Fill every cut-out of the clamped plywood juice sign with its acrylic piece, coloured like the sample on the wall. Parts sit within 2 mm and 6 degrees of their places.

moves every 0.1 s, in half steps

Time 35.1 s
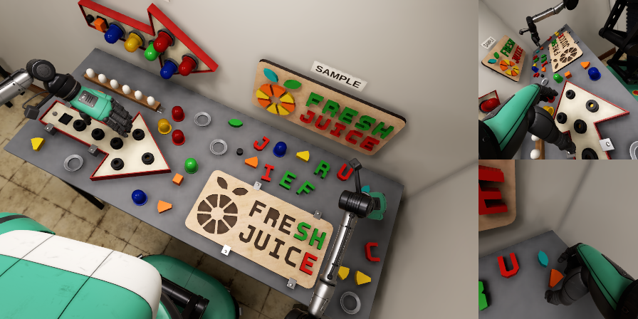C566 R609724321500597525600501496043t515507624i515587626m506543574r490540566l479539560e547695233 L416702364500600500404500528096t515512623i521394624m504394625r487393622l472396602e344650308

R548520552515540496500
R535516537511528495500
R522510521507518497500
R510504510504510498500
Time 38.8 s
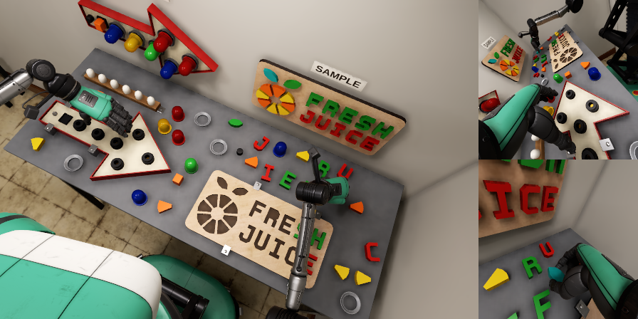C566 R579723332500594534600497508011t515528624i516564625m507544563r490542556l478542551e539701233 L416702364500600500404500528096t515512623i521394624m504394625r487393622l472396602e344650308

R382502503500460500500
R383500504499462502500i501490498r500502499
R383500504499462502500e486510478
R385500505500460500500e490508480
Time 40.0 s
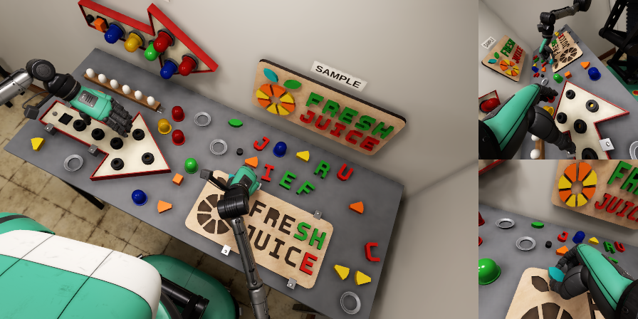C566 R508726336476594523563497578011t515529624i515565625m507545562r490543556l478542551e528708226 L416702364500600500404500528096t515512623i521394624m504394625r487393622l472396602e344650308

R447514501500484503500
R467506501500490500500
R483502500500494500500
R494500501
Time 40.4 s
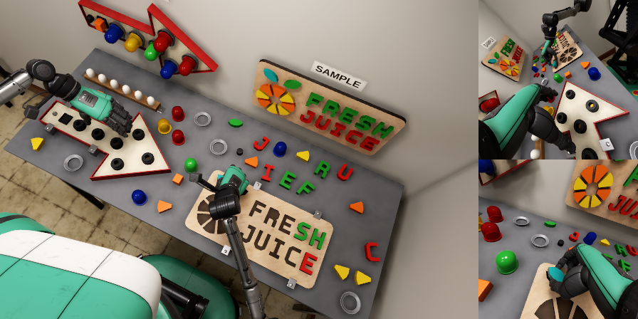C566 R502728336474594522557497582011t515529624i515565625m507545562r490543556l478542551e527709227 L416702364500600500404500528096t515512623i521394624m504394625r487393622l472396602e344650308

hold
hold
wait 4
R500504500492502494500
R498508499487504488500
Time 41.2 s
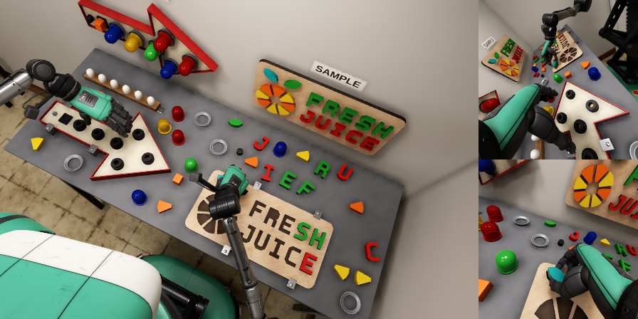C566 R502728336475595520558498582011t515529624i515565625m507545562r490543556l478542551e527709228 L416702364500600500404500528096t515512623i521394624m504394625r487393622l472396602e344650308

R497506500485504487500
R499506502487502491500
R499506502492500494500
R499506502
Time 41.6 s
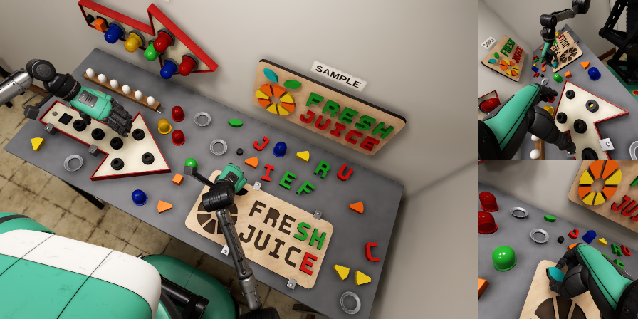C566 R502730336482598512559501581011t515529624i515565625m507545562r490543556l478542551e525708233 L416702365500600500404500528096t515512623i521394624m504394625r487393622l472396602e344650308

R498504503502500501500
R496500505505500504500
R497502500510500507500
R500504497516500512500
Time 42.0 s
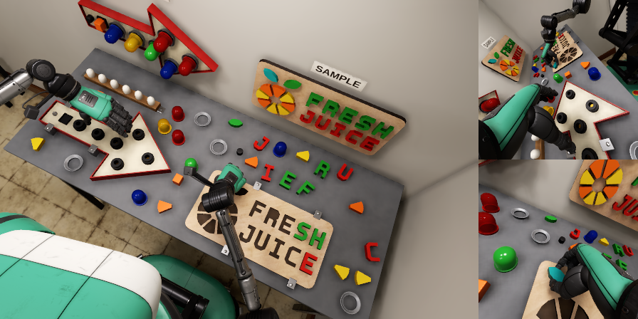C566 R501731337480597515559500581011t515529624i515565625m507545562r490543556l478542551e525708232 L416702364500600500404500528096t515512623i521394624m504394625r487393622l472396602e344650308

R504504495515500511500
R504502495510500507500
R502500497505500504500
hold
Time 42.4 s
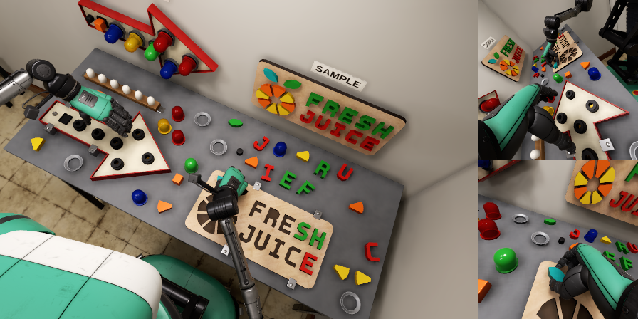C566 R501731336475594522559497581011t515529624i515565625m507545562r490543556l478542551e526709226 L416702364500600500404500528096t515512623i521394624m504394625r487393622l472396602e344650308

R500500500
hold
hold
Rt501505499i501494499
Rt499500500i500499500
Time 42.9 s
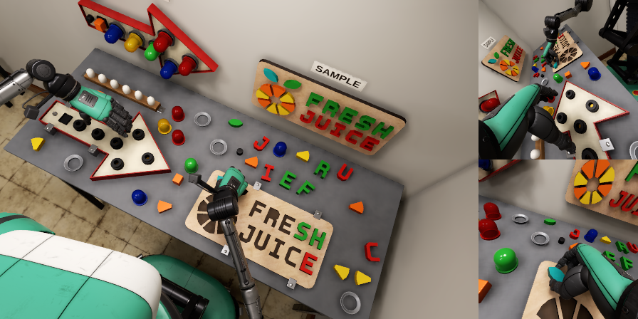C566 R501731336475594522559497581012t515529624i515565626m507545562r490543556l478542551e526709226 L416702364500600500404500528096t515512623i521394624m504394625r487393622l472396602e344650308

Rt500499500i500501500
Rt500498500i500501500
Rt500497500i500502500
Rt500497500i500502500
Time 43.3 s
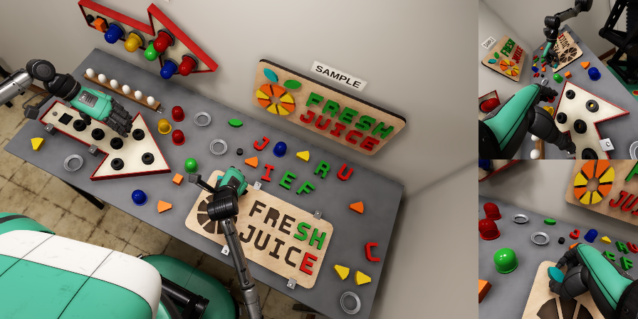C566 R501731336475594522559497581015t515527624i515568626m507545562r490543556l478542551e526709226 L416702364500600500404500528096t515512623i521394624m504394625r487393622l472396602e344650308

R500496500t500490500i500509499m500499504r500498504l501498502
R500490500t500482500i500513499m500499506l500499503
R500476500t500485501i500512500m500500507r500498507l501498505
R502464501t500493500m500500506r500500504l500499504
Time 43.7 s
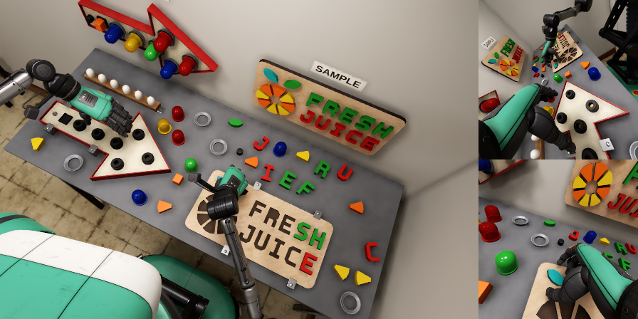C566 R501728336475594523559497581037t515510624i515581625m507544569r490541561l479540555e526709227 L416702364500600500404500528096t515512623i521394624m504394625r487393622l472396602e344650308

R514468505500506500500t499500500i500502500m500500505r500500504
R527478510498514499500t500502500m500500504r500500502l500500502
R547470517498522499500r500500502
R566456525500530500500r500500502l500500502
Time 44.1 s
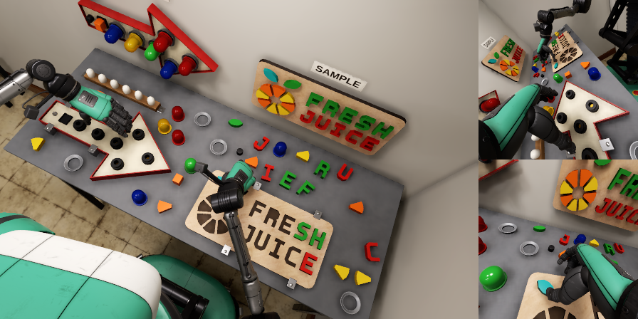C566 R509721339478594525568497573036t515512624i515582625m507544574r490541564l478540558e526708231 L416702364500600500404500528096t515512623i521394624m504394625r487393622l472396602e344650308

R587464533499542502500e504486542
R602480540499550502500r500499501l501500501e503484547
R610492543499552502500e502482548
R610498543500552500500e520472551
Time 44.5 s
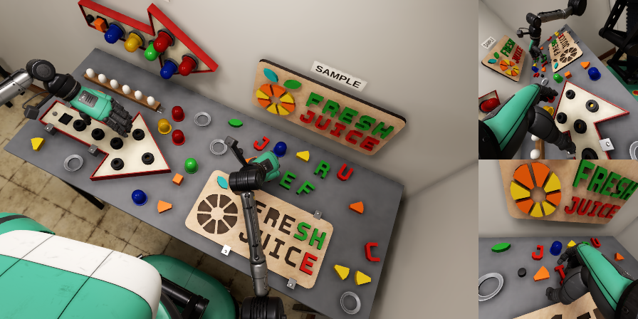C566 R531717347486594530589499545036t515512624i515582625m507544574r490540566l479540559e526705240 L416702364500600500404500528096t515512623i521394624m504394625r487393622l472396602e344650308

R610500543500554500500e525464555
R611500541500554500500e529454558
R610500543500554500500e529446563
R608502541500552500500e525440565
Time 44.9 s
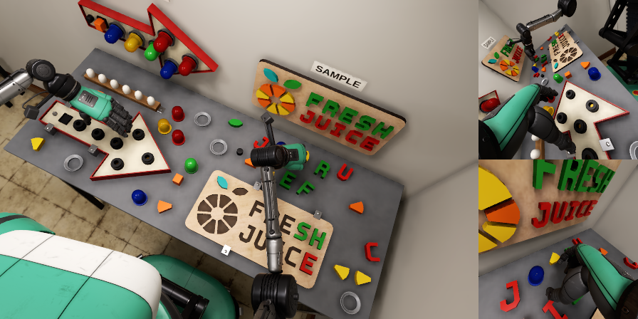C566 R554718356498594533600499507036t515512624i515582625m507544574r490540566l479540559e532696252 L416702364500600500404500528096t515512623i521394624m504394625r487393622l472396602e344650308

R592514537502544501500e509448559
R570526529502534501500
R544538517500522500500
R521540508501512498500
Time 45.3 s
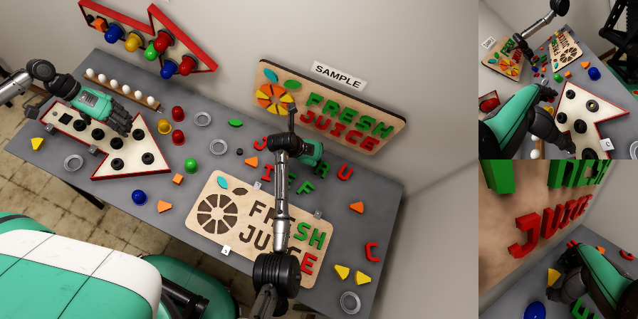C566 R568724361505594533599500485036t515512624i515582625m507544574r490540566l479540559e533687263 L416702365500600500404500528096t515512623i521394624m504394625r487393622l472396602e344650308

R508532503
R503518502501502498500
hold
R502502501
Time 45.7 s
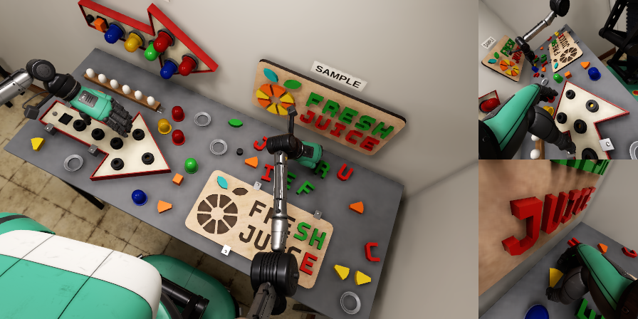C566 R569727362506594534599500484036t515512624i515582625m507544574r490540566l479540559e531687264 L416702364500600500404500528096t515512623i521394624m504394625r487393622l472396602e344650308

hold
hold
hold
R501506498498502499500
R501516498
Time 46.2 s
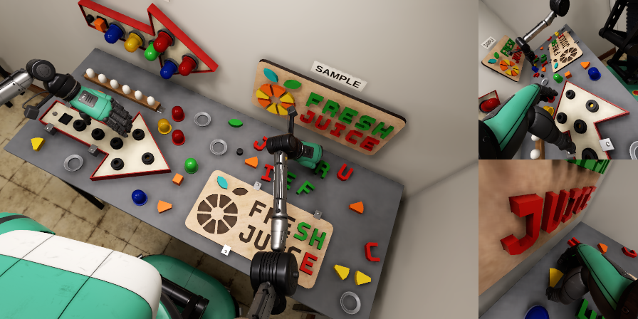C566 R569728362507594533599499483036t515512624i515582625m507544574r490540566l479540559e531687264 L416702364500600500404500528096t515512623i521394624m504394625r487393622l472396602e344650308

R500522500500502497500
R500522500
R500516500500500500500
R500512500
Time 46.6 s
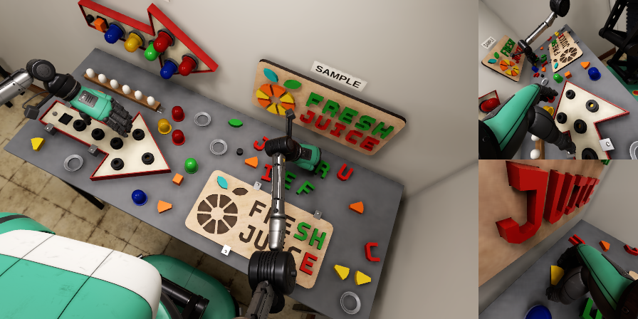C566 R569732362508594533598498483036t515512624i515582625m507544574r490540566l479540559e530687264 L416702364500600500404500528096t515512623i521394624m504394625r487393622l472396602e344650308

hold
hold
hold
Rt500505500i500494500
Rt500511500i500489500
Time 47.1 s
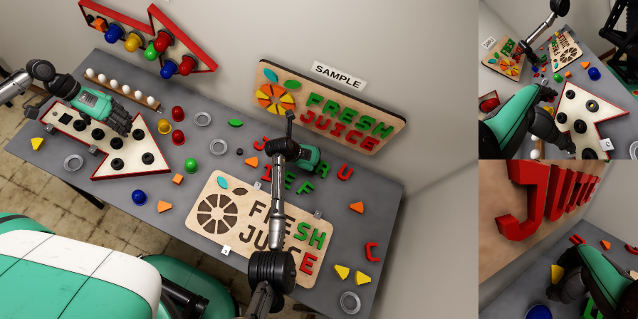C566 R569733362507594533598498483032t515514624i515578625m507544574r490540566l479540559e530687265 L416702364500600500404500528096t515512623i521394624m504394625r487393622l472396602e344650308

Rt500512500i500489500
Rt500505500i500496500
Rt500510498i501490498m500500497r500500497l500500498
Rt501517496i502482496
R501490498t501518495i502482495m500500497r500500497l500500497
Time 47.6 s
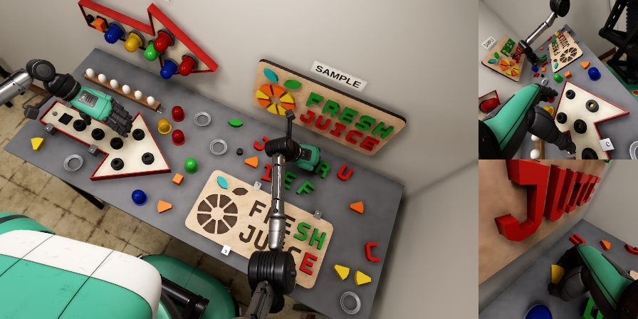C566 R569733362507594533598498483023t515521624i515573625m507544572r490540564l479540558e530687265 L416702364500600500404500528096t515512623i521394624m504394625r487393622l472396602e344650308

R501472498t502520495i503479495m500500497r500500497
R494462495500498500500m500500497r500500497l501501498
R482464487500496500500m500500497r500500497l501501498
R466472473500492500500m500500497r500500497l500501498
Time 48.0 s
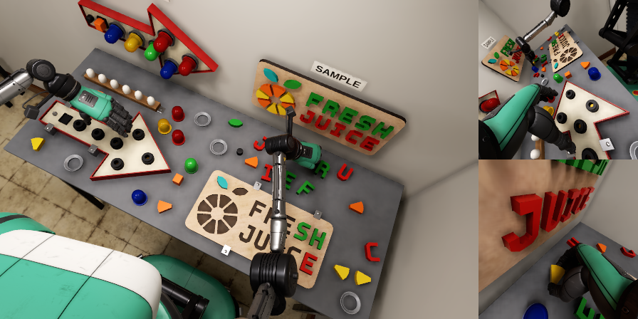C566 R567726361507594533599498484022t515521624i516572625m507544568r490540560l479540555e531688263 L416702364500600500404500528096t515512623i521394624m504394625r487393622l472396602e344650308

R446478456500488500500
R428484443500482500500m500500497r500501497l500500498e511544437
R418492433500480500500e512544429
R411498428500478500500m500500497l500501498
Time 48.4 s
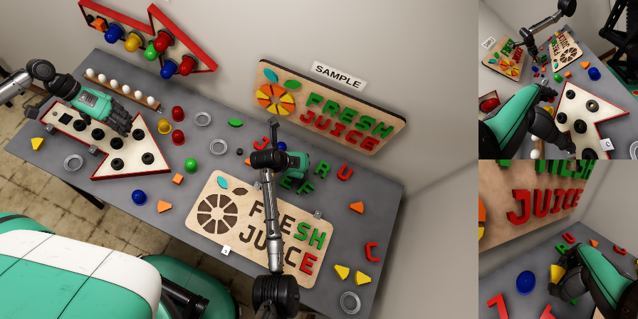C566 R554723350504594534600498495022t515521624i516572625m507544565r490541557l479541552e533697250 L416702364500600500404500528096t515512623i521394624m504394625r487393622l472396602e344650308

R410502427497478500500
R408502429497478500500m500501499r499502499
R408502429500478500500
R408500429500478500500e499520440
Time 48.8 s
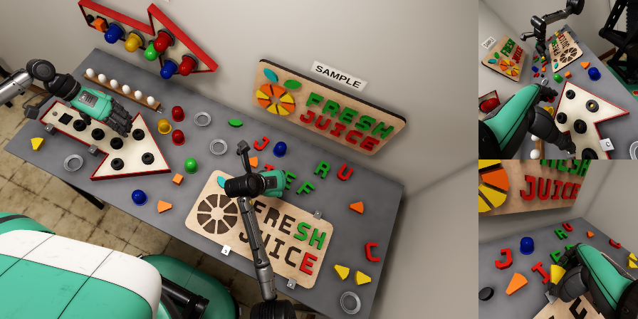C566 R535723335499594534599497511023t515521624i516572625m507545563r490542556l478542551e532704236 L416702364500600500404500528096t515512623i521394624m504394625r487393622l472396602e344650308

R410502427499480502500e500514446
R413508432499480502500e498514449
R420520437499480502500e494514451
R433522449499484502500e493510458
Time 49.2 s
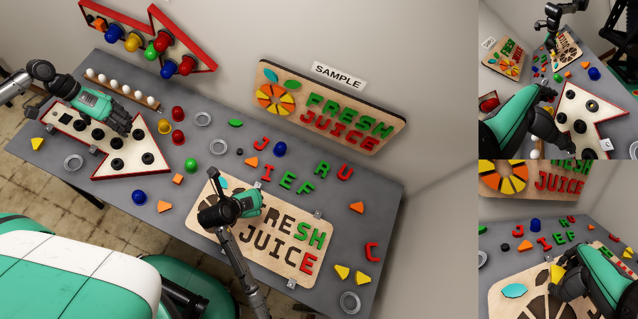C566 R516725321494594534597497525023t515521624i516572625m507545563r490543556l478542551e531707225 L416702364500600500404500528096t515512623i521394624m504394625r487393622l472396602e344650308

R449516461500488500500e495506469
R466510473500492500500
R479506485
R492502494499498502500
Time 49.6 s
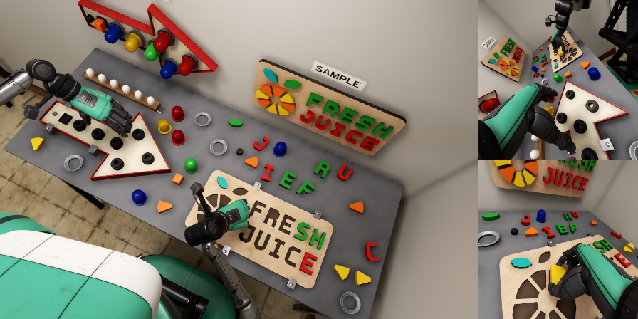C566 R508727315492594534595497531023t515521624i516572625m507545563r490543556l478542551e530708220 L416702364500600500404500528096t515512623i521394624m504394625r487393622l472396602e344650308

hold
hold
R500498500
hold
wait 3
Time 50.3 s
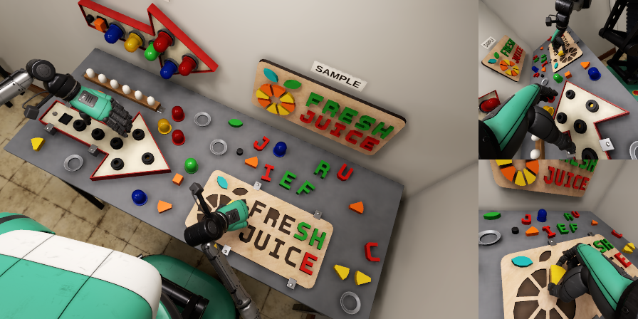C566 R508727314491594533595498531023t515521624i516572625m507545563r490543556l478542551e530708220 L416702364500600500404500528096t515512623i521394624m504394625r487393622l472396602e344650308

R502506501504502488500
R502510501505504479500
R500512500505504479500
R498510499506502485500
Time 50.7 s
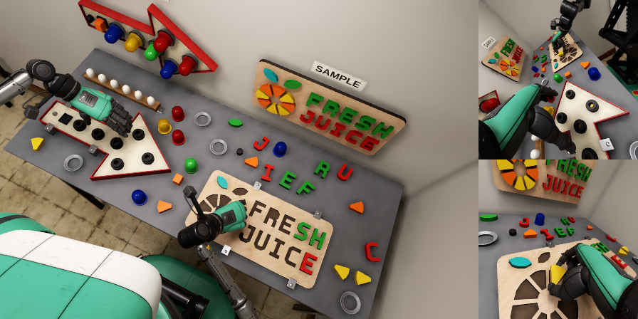C566 R508729315504593536595485529023t515521624i516572625m507545563r490543556l478542551e530708221 L416702364500600500404500528096t515512623i521394624m504394625r487393622l472396602e344650308

R498508499
R498506499
R497504498499500502500
R494502498498500503500
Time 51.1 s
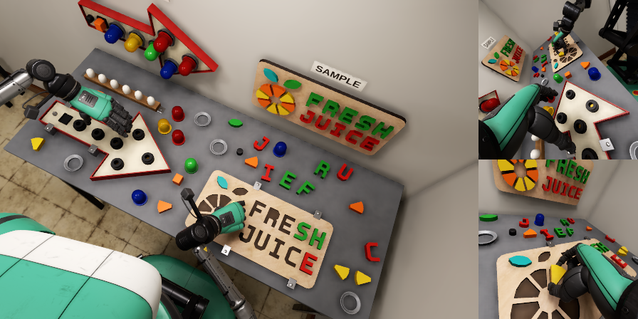C566 R508730315505593537594484529022t516521624i516572625m507545563r490543556l478542551e529709220 L416702364500600500404500528096t515512623i521394624m504394625r487393622l472396602e344650308

R496502499495500511500
R500504500494500518500
R504504501494500518500
R504502501496500512500t503519496
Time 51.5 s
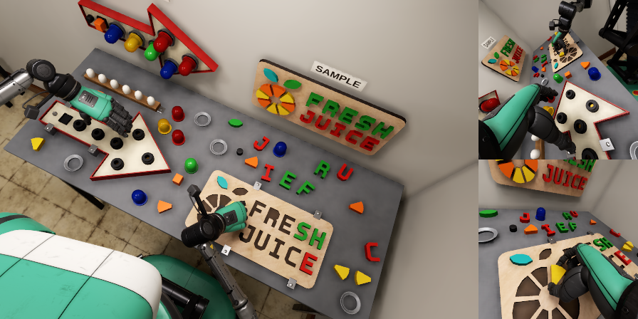C566 R508731315494594533596495529023t516521624i516572625m507545563r490543556l478542551e529709219 L416702364500600500404500528096t515512623i521394624m504394625r487393622l472396602e344650308

hold
hold
hold
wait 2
Rt501510498i500490498
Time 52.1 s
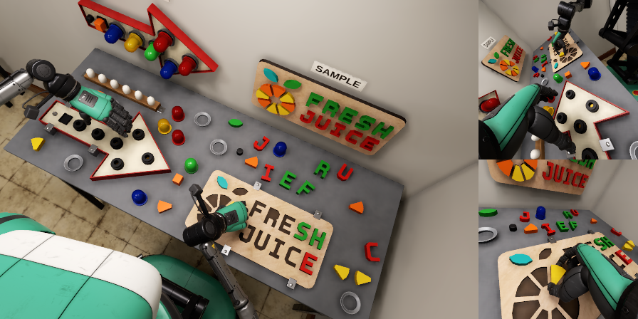C566 R508731315494594533596496529023t516521624i516572625m507545563r490543556l478542551e529709219 L416702364500600500404500528096t515512623i521394624m504394625r487393622l472396602e344650308

R500498500497500500500t499500500i500500501
Rt500499500i500501500
R500500500t500498500i501501500
Rt500498500i500501499
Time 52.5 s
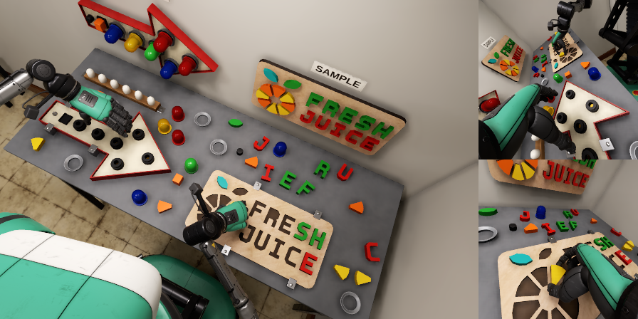C566 R508731315493595532596497529026t516519624i516575626m507545563r490543556l478542551e529709220 L416702364500600500404500528096t515512623i521394624m504394625r487393622l472396602e344650308

Rt500497500i500502500
R500496500t500491500i500508500m500499504r500500503l501498502
R500490500t500487500i500512500m500500506r500499504l500499503
R500474500t500490500m500500506r500498507l501498506e507496510
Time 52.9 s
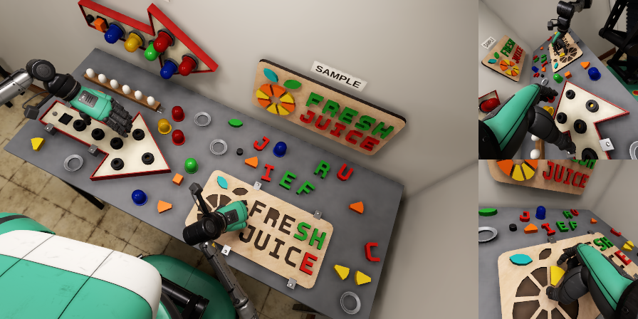C566 R508730315493595532596497529038t516511624i516582626m507544567r490542558l478540553e529709220 L416702364500600500404500528096t515512623i521394624m504394625r487393622l472396602e344650308

R502464501m499500506
R514466508498494499500m499499505r500501503l500500503
R528478516494486498500m500499504r500500502l500500502
R550486529491476496500t499500500r500500502
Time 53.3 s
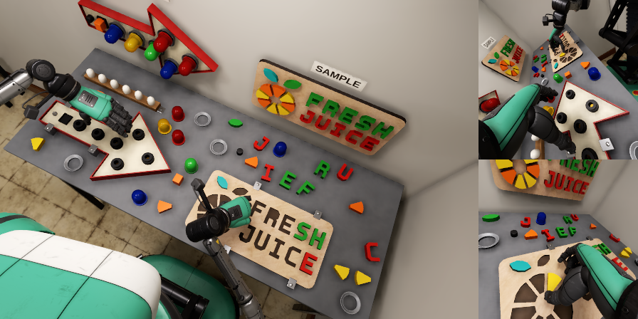C566 R511724316493595530594497534045t516505624i516587625m506544573r490541564l478540558e532707223 L416702364500600500404500528096t515512623i521394624m504394625r487393622l472396602e344650308

R571492542486468495500
R588496552483462493500r500499501l501500501
R598498556483456490500r500499501e563456519
R599498557484454488500e560452519
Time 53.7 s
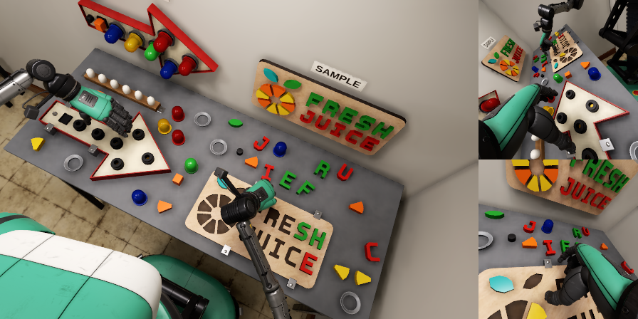C566 R528723325491598516581498558045t515506624i516587625m506544574r490540566l479539559e543700226 L416702364500600500404500528096t515512623i521394624m504394625r487393622l472396602e344650308

R599500557485454489500e551454522
R593508552487458488500e538460523
R583516545489464487500
R563518536493472490500
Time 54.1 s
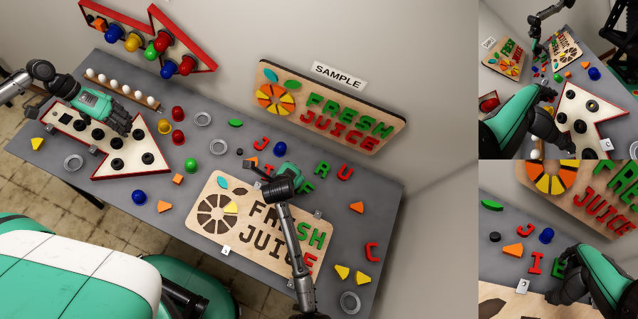C566 R547725336497600503560500580045t515506624i516587625m506544574r490540566l479539559e551692231 L416702364500600500404500528096t515512623i521394624m504394625r487393622l472396602e344650308

R546514526496478492500
R528508516499486494500
R514504508500492497500
R505502504
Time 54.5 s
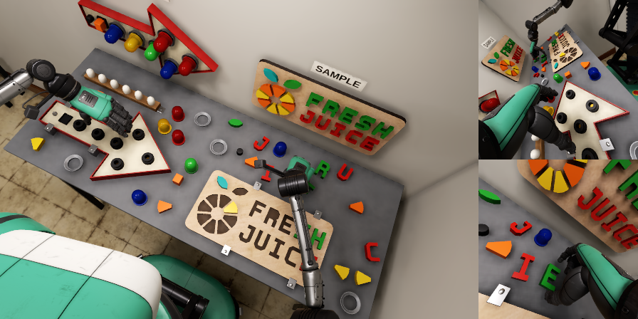C566 R555727340500600500550500586045t515506624i516587625m506544574r490540566l479539559e553689233 L416702364500600500404500528096t515512623i521394624m504394625r487393622l472396602e344650308

hold
hold
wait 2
R498508499501502498500
R498516499502502497500
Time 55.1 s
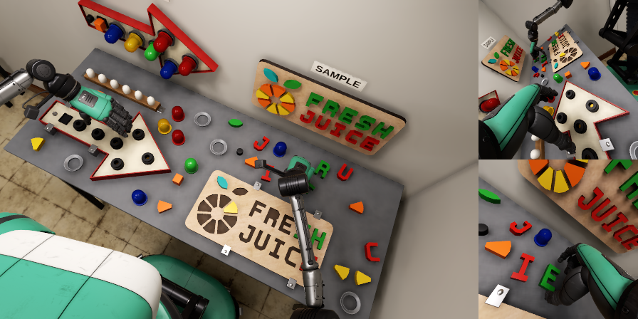C566 R555727340501600501550499586045t515506624i516587625m506544574r490540566l479539559e553689233 L416702364500600500404500528096t515512623i521394624m504394625r487393622l472396602e344650308

R498522499
R498522499
R500518500
R501510498
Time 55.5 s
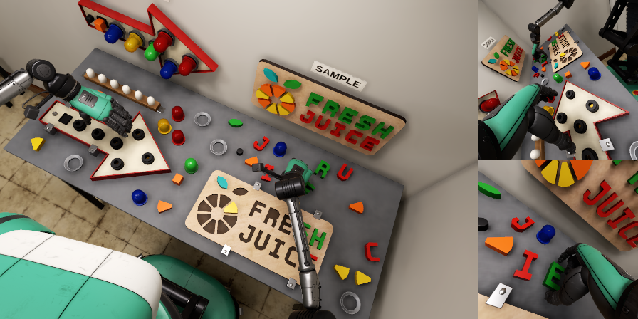C566 R554732340502600501551498586045t515506624i516587625m506544574r490540566l479539559e552691233 L416702364500600500404500528096t515512623i521394624m504394625r487393622l472396602e344650308

R501504498
hold
hold
Rt500505500i499494500
Rt500511500i499489500
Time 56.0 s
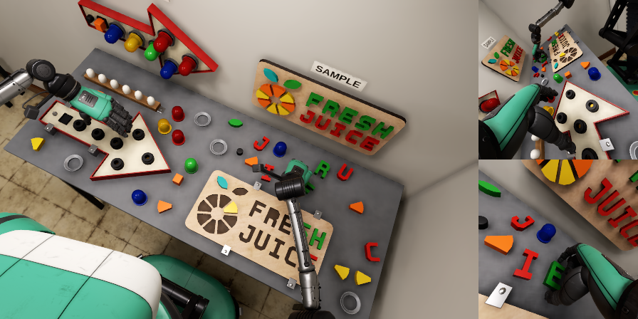C566 R554732340502600501551498586043t515506624i515586625m506544574r490540566l479539559e552691233 L416702364500600500404500528096t515512623i521394624m504394625r487393622l472396602e344650308

Rt501511500i500489500
Rt501504500i501497500
Rt501510499i502490499m500500498r500500498l500500498
Rt501519497i502481496m500500497r500500497
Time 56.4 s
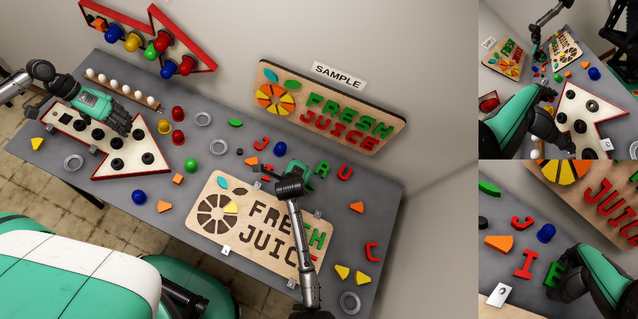C566 R554732340502600501551498586033t515514624i516579626m506544574r490540566l479539559e552691233 L416702364500600500404500528096t515512623i521394624m504394625r487393622l472396602e344650308

Rt501523496i502476495m500500497r500500497l500500497
Rm500500497r500500497
R500490500t501526495i502475495m500500497r500500497l501501498
R500472500m500500497r500500497l501501498
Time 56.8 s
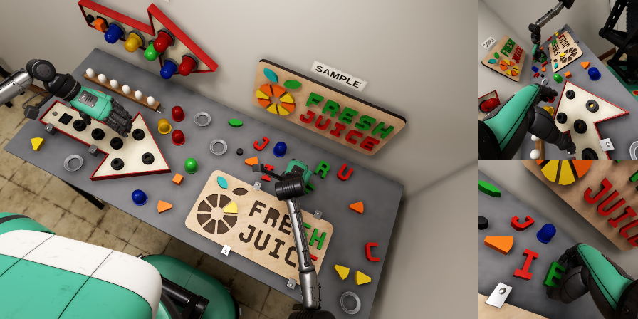C566 R554732340502600501551498586031t515515624i515577625m507544569r490540562l479540556e552691233 L416702364500600500404500528096t515512623i521394624m504394625r487393622l472396602e344650308

R500462493t502526495m500500497r500500497l501501498
R498466482
R497474460500498500500t502524495i503477495m500500497r500501497l500500498
R496478438500496500500t502523495i503478495m500500497l500500498
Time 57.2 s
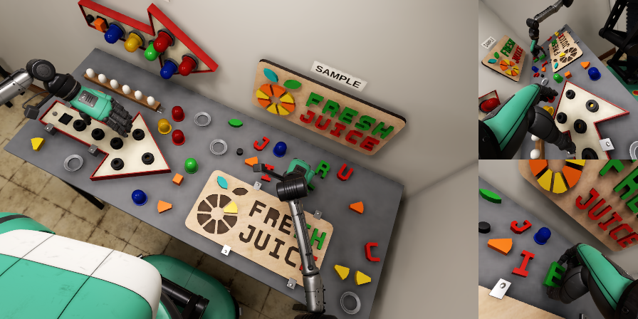C566 R554725336502600502550498586031t515515624i515577625m507544566r490540559l479541553e554689229 L416702365500600500404500528096t515512623i521394624m504394625r487393622l472396602e344650308

R493484418500494500500t502522496l500500498e530480421
R492494405499494502500i502479496m500501498r500501499l500501498
R493506404499494502500
R494518409499494502500
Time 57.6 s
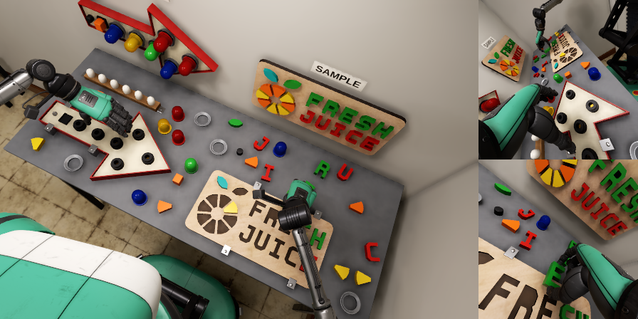C566 R553723317502600502547497588032t515515624i515578625m507545563r490541557l478541551e560684211 L416702364500600500404500528096t515512623i521394624m504394625r487393622l472396602e344650308

R494520424499494502500t501521496r499501499
R494514444
R497506463t501520497i502480496r500502499
R498502479498498499500
